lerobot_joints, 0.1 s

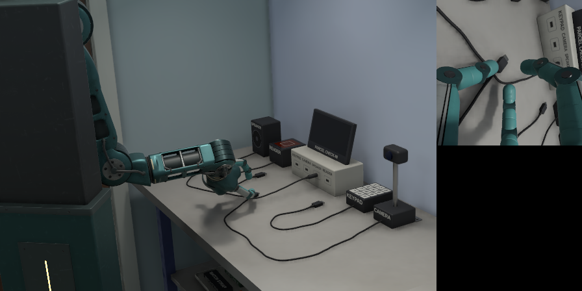R joints 63 4 89 47 -91 6, 412 -300 49, 77 -34 -54, -11 -90 42, 33, tips 0 -25 153, 22 13 153, -21 12 152. Torso joints 747. Base. Camera -1394 -710 799, 92 24 -32, 23 -97 -7
{"j1.pos": 62.6, "j2.pos": 3.7, "j3.pos": 89.5, "j4.pos": 47.0, "j5.pos": -90.9, "j6.pos": 5.7, "grip.pos": 22, "thumb_x.pos": 0.0, "thumb_y.pos": -24.9, "thumb_z.pos": 152.5, "index_x.pos": 21.9, "index_y.pos": 12.6, "index_z.pos": 152.5, "middle_x.pos": -21.2, "middle_y.pos": 12.3, "middle_z.pos": 152.3, "t1.pos": 747.2, "forward.pos": 0.0, "left.pos": 0.0, "turn_left.pos": 0.0}

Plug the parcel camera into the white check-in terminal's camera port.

{"j1.pos": 59.7, "j2.pos": 7.7, "j3.pos": 83.0, "j4.pos": 45.2, "j5.pos": -88.4, "j6.pos": 7.2, "grip.pos": 22, "thumb_x.pos": 0.0, "thumb_y.pos": -25.4, "thumb_z.pos": 153.0, "index_x.pos": 21.9, "index_y.pos": 12.9, "index_z.pos": 152.8, "middle_x.pos": -20.9, "middle_y.pos": 12.3, "middle_z.pos": 151.9, "t1.pos": 747.2, "forward.pos": 0.0, "left.pos": 0.0, "turn_left.pos": 0.0}
